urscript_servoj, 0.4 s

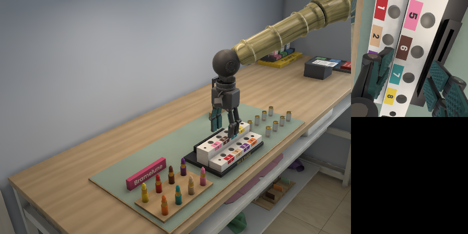R joints 130 38 49 112 -65 -68 -32, 680 -159 964, 0 0 -100, 100 0 0, 58. Torso joints 555. Base. Camera 82 685 1519, 63 -64 -44, -73 -68 -5
servoj([2.2710, 0.6701, 0.8612, 1.9576, -1.1326, -1.1894, -0.5643])
rq_move(123)
set_torso([0.555])
set_base([0.000, 0.000, 0.0000])

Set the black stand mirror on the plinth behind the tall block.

servoj([2.3113, 0.7219, 0.8828, 1.8444, -1.0806, -1.3116, -0.7051])
set_base([0.000, 0.000, 0.0001])
